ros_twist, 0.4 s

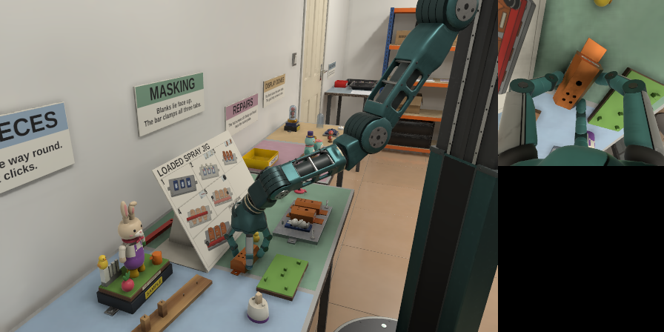R 557 -30 24, 0 0 -100, -69 72 0, 53, tips 0 -39 153, 29 17 152, -29 16 152. Base. Camera 803 758 601, -28 -89 -36, -96 30 0

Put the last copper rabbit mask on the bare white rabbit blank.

twist: {linear: {x: 0.000, y: 0.000, z: 0.057}, angular: {x: 0.00, y: 0.00, z: 0.00}}
gripper: {position: 0.038}
thumb: {thumb_x: 0.000, thumb_y: 0.000, thumb_z: 0.000}
index: {index_x: 0.000, index_y: 0.000, index_z: 0.000}
middle: {middle_x: 0.000, middle_y: 0.000, middle_z: 0.000}
cmd_vel: {linear: {x: 0.000, y: 0.000}, angular: {z: 0.000}}
